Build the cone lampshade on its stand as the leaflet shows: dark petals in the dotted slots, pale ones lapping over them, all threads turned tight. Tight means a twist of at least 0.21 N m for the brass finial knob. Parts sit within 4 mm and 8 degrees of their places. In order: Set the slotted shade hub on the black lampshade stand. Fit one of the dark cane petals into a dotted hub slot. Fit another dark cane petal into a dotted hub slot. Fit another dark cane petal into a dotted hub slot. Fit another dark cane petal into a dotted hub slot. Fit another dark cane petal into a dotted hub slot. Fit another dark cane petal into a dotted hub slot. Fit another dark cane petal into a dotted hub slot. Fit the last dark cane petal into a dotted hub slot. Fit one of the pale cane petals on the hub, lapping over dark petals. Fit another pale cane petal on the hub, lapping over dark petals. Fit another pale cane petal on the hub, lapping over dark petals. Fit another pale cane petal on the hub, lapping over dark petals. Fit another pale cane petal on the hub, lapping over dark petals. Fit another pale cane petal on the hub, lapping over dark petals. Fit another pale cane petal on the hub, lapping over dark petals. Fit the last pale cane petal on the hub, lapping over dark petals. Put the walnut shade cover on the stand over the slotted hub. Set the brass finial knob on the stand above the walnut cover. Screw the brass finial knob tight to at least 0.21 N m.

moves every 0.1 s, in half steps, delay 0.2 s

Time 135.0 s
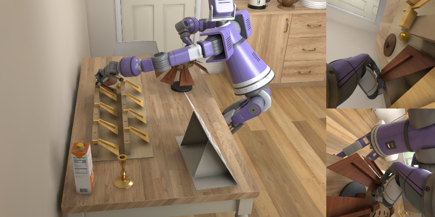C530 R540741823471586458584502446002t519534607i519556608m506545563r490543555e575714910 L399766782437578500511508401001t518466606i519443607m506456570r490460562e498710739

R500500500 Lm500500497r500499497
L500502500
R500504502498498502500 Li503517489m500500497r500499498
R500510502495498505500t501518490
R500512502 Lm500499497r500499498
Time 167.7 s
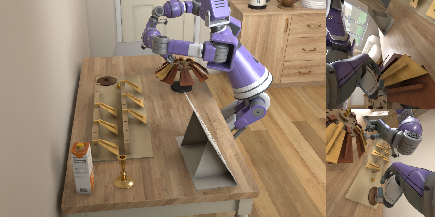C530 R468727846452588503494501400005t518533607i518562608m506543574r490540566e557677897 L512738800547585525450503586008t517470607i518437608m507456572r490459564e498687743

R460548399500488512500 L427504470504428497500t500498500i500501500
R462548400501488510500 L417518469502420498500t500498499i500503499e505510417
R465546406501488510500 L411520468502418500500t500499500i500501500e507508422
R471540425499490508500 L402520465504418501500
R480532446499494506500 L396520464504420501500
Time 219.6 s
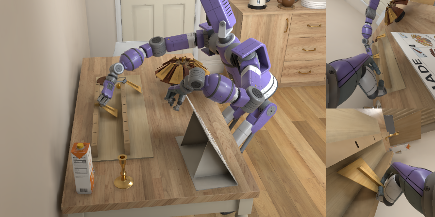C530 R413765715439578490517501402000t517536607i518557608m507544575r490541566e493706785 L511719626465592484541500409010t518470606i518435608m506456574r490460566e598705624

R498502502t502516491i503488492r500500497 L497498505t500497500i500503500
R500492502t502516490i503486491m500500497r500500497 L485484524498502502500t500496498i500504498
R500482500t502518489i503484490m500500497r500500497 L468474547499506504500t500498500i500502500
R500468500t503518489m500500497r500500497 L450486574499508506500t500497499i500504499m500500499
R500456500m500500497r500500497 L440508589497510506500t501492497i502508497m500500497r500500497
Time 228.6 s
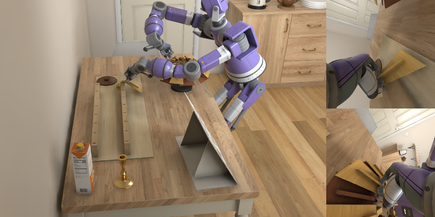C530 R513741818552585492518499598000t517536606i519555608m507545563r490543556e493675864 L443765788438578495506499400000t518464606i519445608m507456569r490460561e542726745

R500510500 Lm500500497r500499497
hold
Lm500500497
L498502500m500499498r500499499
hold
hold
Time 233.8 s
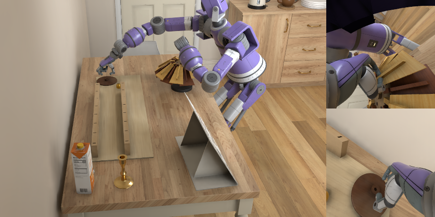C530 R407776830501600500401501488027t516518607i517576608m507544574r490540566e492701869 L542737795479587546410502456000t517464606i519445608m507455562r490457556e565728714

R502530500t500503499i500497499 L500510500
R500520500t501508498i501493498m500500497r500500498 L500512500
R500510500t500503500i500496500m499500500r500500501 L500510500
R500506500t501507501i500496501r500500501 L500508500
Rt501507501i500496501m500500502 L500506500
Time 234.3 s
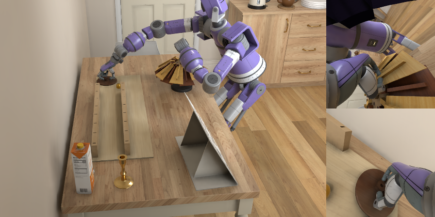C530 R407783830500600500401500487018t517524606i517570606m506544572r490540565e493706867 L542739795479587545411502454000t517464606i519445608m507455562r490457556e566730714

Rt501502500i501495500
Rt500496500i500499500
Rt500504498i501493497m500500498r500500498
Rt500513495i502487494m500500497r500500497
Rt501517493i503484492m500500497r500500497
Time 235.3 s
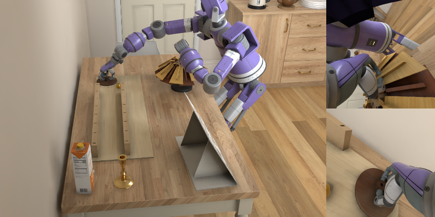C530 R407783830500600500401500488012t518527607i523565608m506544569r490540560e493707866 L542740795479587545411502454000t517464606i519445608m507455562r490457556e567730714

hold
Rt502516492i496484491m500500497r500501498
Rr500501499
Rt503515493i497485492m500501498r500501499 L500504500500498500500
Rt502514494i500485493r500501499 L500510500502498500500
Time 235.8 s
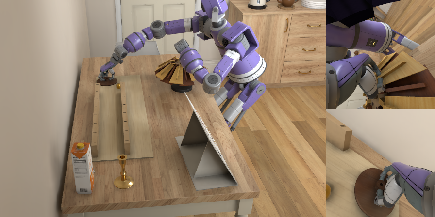C530 R407783830500600500401500488012t517527607i520566608m506544564r490542557e492707866 L542740795479587545411502454000t517464606i519445608m507455562r490457556e567730714

Ri502486493m500501499 L500512498502498502500
Rt501513494 L500512498
L500510500
hold
L500502500
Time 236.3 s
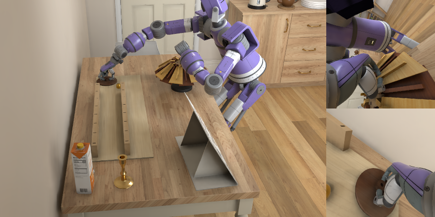C530 R407783830500600500401500488013t519527607i518566608m506545563r490543556e493707866 L542743795478586546412502453000t517464606i519445608m507455562r490457556e569732713

Rt501512495 Lt504483490i504516488
hold
R504480499500502500500 Lt502491496i502509495
R512442498500506500500 L500498500t499500500i500501500
R528410498500512500500 Lt500501500i500499500
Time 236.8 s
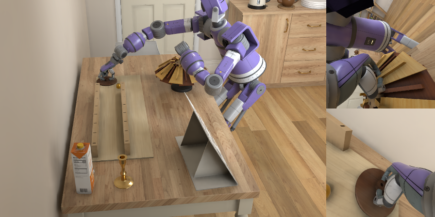C530 R408782830501600500401500488013t519527607i518566608m506545563r490543556e492705867 L542743795478586546412502453000t518464606i519445608m507455562r490457556e569732713

R550396497500520500500 Lt499502500i499498500
R566394497500528500500 Lt500502500i500497500
R576398495502534498500 Lt500503500i500497500
R582404495502536498500 Lt500504500i499495500m500501504r500501504
R588406494500538498500 L500498498t500502500m500501506r500502506
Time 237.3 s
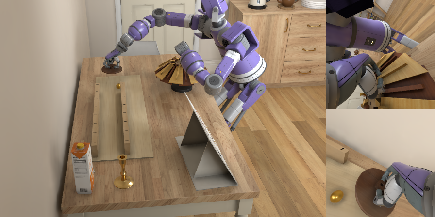C530 R419758829499600499400500506013t519527607i518566608m506545563r490543556e494690879 L542743795478586546412502453003t517466606i519442608m507455562r490457556e569732713

R594410493500540498500e516444516 L501492496m500500506r500502507
R598416492502542498500 L505482491m500500506r500501505
R604426494501544496500 L501468480500496500500m499500506r500500504
R608436493501546496500 L493452465500486498500
R616444492502550498500 L480448440498472498500m500500502
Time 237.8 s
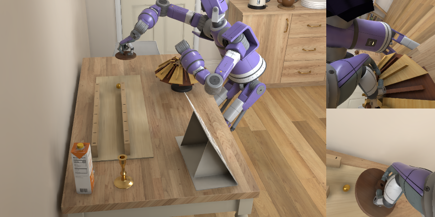C530 R447733827499600499411500545013t519527607i518566608m506545563r490543556e499674886 L542739793477586546412502452007t517468606i518437608m506456572r490460564e569730712

R622456489502552498500e502462467 L466458414496458499500
R624472489501554496500e499468462 L460470399496450499500t501502500i500498500
R626486489501554496500e502460455 L459478395495446497500
R626494491502554498500e505456451 L459482395495448497500t500502500
R632496492502556498500e505462449 L458482389497448496500
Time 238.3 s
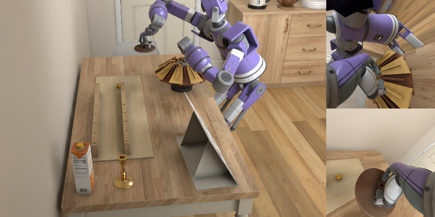C530 R479723825499600499442500581013t519527607i518566608m506545563r490543556e500664878 L533728770464588531437502422009t518470606i518436608m506456574r490459565e583720700

R632498492501556496500e503470449 L460482388498448498500
R628496490501556496500e505472451 L463482392495450497500
R628494490501556496500e505476451 L463482392495450497500
R630494490501556496500 L463482392497450496500
R630496490499556496500 L464482390497450496500
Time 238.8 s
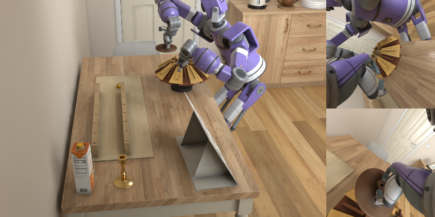C530 R514722823498600500490500599013t519527607i518566608m506545563r490543556e502655865 L522724739458590510480501402010t517471606i518435608m506456574r490459565e596713694

R628502490499556496500e502496457 L466484388497452496500
R612512490501548496500e488518459 L467484392499454496500
R588524494501538494500e481536462 L467484392499454496500
R556528496499524494500e480538474 L471490405498458498500
R526522496499512496500e486526486 L478496428498468498500
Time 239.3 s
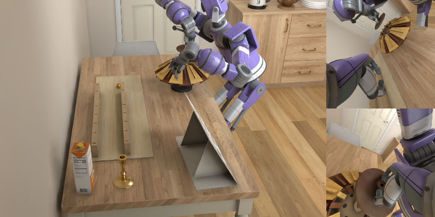C530 R544724821499600501534500594013t519527607i518566608m506545563r490543556e501655854 L513719707461592491525501403010t517471606i518435608m506456574r490459565e598708693

R512514498 L485500454498480498500
Rt500512495i502487494 L493500479498490500500
R500502500
L500500502500500500500
hold
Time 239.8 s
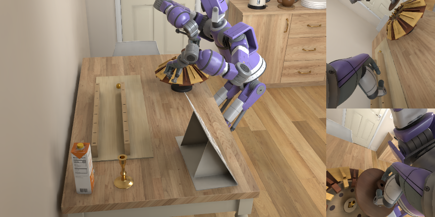C530 R547727821500600500539500592013t519527607i518566608m506545563r490543556e499659852 L510718696464592484541500409010t517471606i518435608m506456574r490459565e597706693

hold
hold
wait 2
R473500484
R449502467
R440506462500500502500
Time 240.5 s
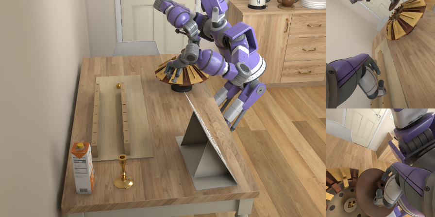C530 R545727820500600500539500592013t519527607i518566608m506545563r490543556e499660852 L510718697464592484541500409010t517471606i518435608m506456574r490459565e597706693

R445508465
R458510476498500502500 L502500500
R476510485498500502500
R489508493
R497508496
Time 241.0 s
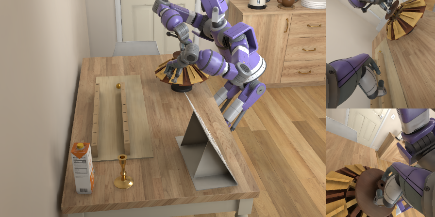C530 R533730812499600500539500592013t519527607i518566608m506545563r490543556e497664851 L510719697464592484541500409010t517471606i518435608m506456574r490459565e597706693

R500510500
R500510500
R500510500
R502508500e501498496
R500506500e502496498
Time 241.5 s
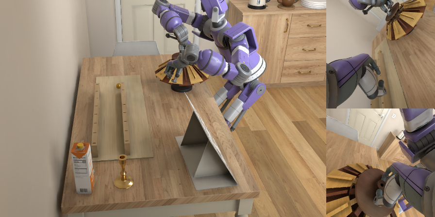C530 R532732812499600500539501592013t519527607i518566608m506545563r490543556e497665850 L510719697464592484541500409010t517471606i518435608m506456574r490459565e597706693

hold
hold
R500514500
R502528500
R502528500
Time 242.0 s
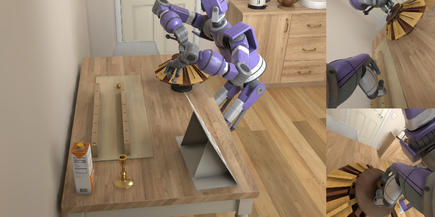C530 R532734812499600500539501592013t519527607i518566608m506545563r490543556e497666849 L510719697464592484541500409010t517471606i518435608m506456574r490459565e597706693

R500524500t499509496i501490495
Rt500503499i500496499
Rt500499500i500501500
Rt500498500
Rt500498500i500502500
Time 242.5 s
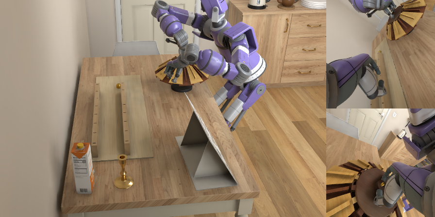C530 R532739812499600500539501592015t518526607i518567608m506545563r490543556e496668848 L510719697464592484541500409010t517471606i518435608m506456574r490459565e597706693

Rt500497500i500502500
Rt499495500i499506500m500499502r500499502
R500498500t498493500i499508499m500499505r500499505
R500496500m500500506r500499505
R500492500i499503500m500500506r500499506
R500484500m500500506r500499505
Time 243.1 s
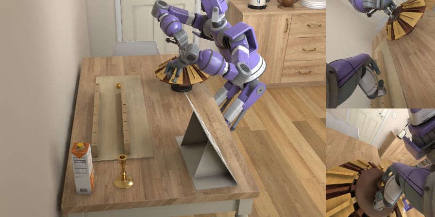C530 R532739812499600500539501592027t517518607i517575607m506544567r490541560e496668848 L510719697464592484541500409010t517471606i518435608m506456574r490459565e597706693

R500460500m500499505r500499504
R500436500
R500436500
R500448500e514468510
R500470500
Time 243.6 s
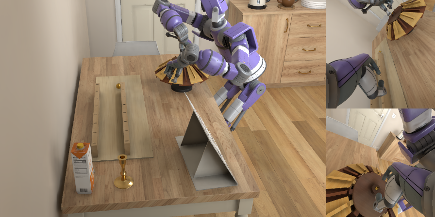C530 R532727812499600499539501592028t517517607i516576608m506543574r490540566e498662851 L510719697464592484541500409010t517471606i518435608m506456574r490459565e597706693

hold
hold
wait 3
Rt500498503i500503505m500500504
Rt501491512i501513514m499505522
Rt501481516i503522516m498527543
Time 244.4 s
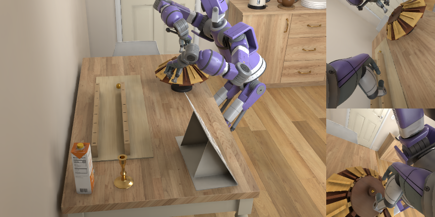C530 R532723812499600500539501592028t517517607i516576608m506543574r490540566e499660852 L510719697464592484541500409010t517471606i518435608m506456574r490459565e597706693

Rt498476511i506522509m498552543
Rt499482504i506513502m499554525
Rt499490500i505505500m502533506
Rt499496500i502502500m502515500
hold
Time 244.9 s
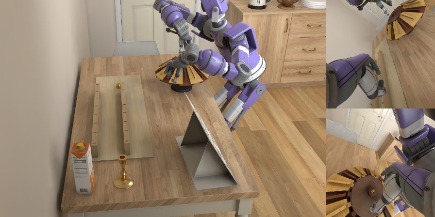C530 R532723812499600500539501592096t516490624i522605625m504597626r490540566e499660852 L510719697464592484541500409010t517471606i518435608m506456574r490459565e597706693

R494498501500498500500t499504501i500495501m501497500
R466492501500490500500t500509502i500490501m501489500
R433490499500482500500t500511501i500490500m500489500
R405510497500474500500t500512500i500493499m500489500e492516515
R389536497500468500500t500510499i500492499m500488499e497506508
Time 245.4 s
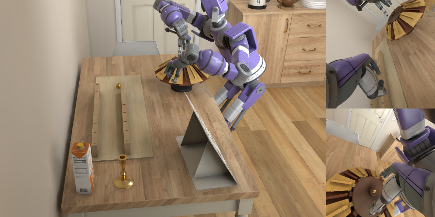C530 R527722812499600500535501594087t515495625i523596627m507597626r490540566e498661854 L510719696464592484541500409010t517471606i518435608m506456574r490459565e597706693

R385548498500466500500t500510500i500489500m500488500e500500500
R383550498500466502500t500512500i500489500m500488500e501498494
R380552496500464502500t500511500i500494500m500495500e497508490
R378552495500464502500t500503500i500495500m500496500e492520489
R380552494498464502500t500503500i500496500
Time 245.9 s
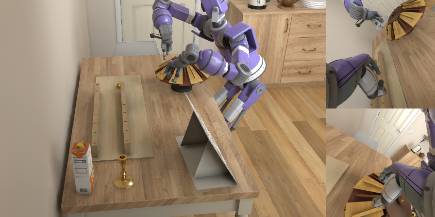C530 R498732811501600500506500600052t515513625i523581626m506579625r490540566e497663854 L510719697464592484541500409010t517471606i518435608m506456574r490459565e597706693

R380554493498464502500i500498500m500498500
R382552492499466504500t500508499i500497499m500496499r500500498
R382552492501466504500t500501500i500499500m500499500r500500501
R382554490500464502500m500501500r500500501
R381554488498464502500
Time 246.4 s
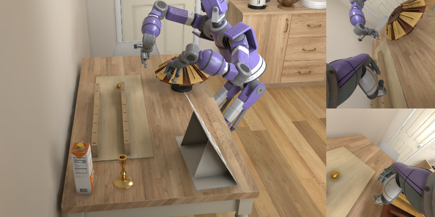C530 R466746809501600500474501597040t515520624i523576625m506575625r490540565e494674850 L510719697464592484541500409010t517471606i518435608m506456574r490459565e597706693

R383556488498464502500
R391556489500466502500
R412556490501472504500
R436550493499480504500
R465538495
